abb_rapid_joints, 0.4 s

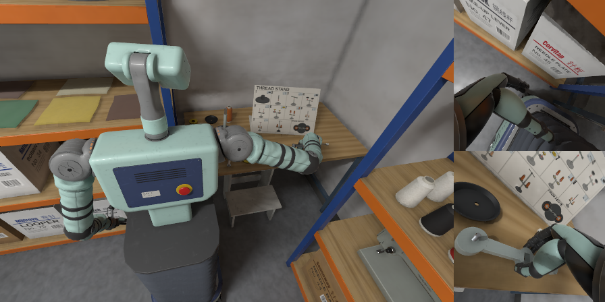R joints -16 67 10 64 97 -40 -5, 302 -725 797, 1 0 -100, 91 -42 1, 28, tips 13 18 105, 17 58 105, 3 59 105. L joints -10 17 -5 52 94 -47 30, 195 261 505, 6 -90 -43, -42 -42 81, 81, tips 13 10 103, 18 -89 104, 3 -89 105. Torso joints 264. Base. Camera -459 -76 1657, 68 -19 -70, -21 -98 6
T_ROB_R: MoveAbsJ [-15.6,67.3,10.3,64.3,96.6,-40.1,-5.2], vmax, fine, tool0;
T_ROB_R: g_MoveTo 27.7;
T_ROB_R: Set_thumb [13.0,17.9,104.5];
T_ROB_R: Set_index [17.4,57.6,105.5];
T_ROB_R: Set_middle [3.0,58.7,105.4];
T_ROB_L: MoveAbsJ [-9.9,17.5,-4.8,52.1,93.9,-47.0,30.0], vmax, fine, tool0;
T_ROB_L: g_MoveTo 80.6;
T_ROB_L: Set_thumb [12.8,10.3,103.3];
T_ROB_L: Set_index [17.8,-89.0,104.3];
T_ROB_L: Set_middle [3.4,-89.5,105.3];
Set_torso [264.5];
Set_base [0.0,0.0,0.0];

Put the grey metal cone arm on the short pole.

T_ROB_R: MoveAbsJ [-13.1,77.4,8.2,70.7,94.5,-45.5,12.2], vmax, fine, tool0;
T_ROB_R: g_MoveTo 12.7;
T_ROB_R: Set_thumb [13.9,31.9,101.5];
T_ROB_R: Set_index [17.4,48.6,103.5];
T_ROB_R: Set_middle [4.0,54.7,104.4];
T_ROB_L: MoveAbsJ [-9.8,17.5,-4.8,52.1,93.9,-47.1,30.0], vmax, fine, tool0;
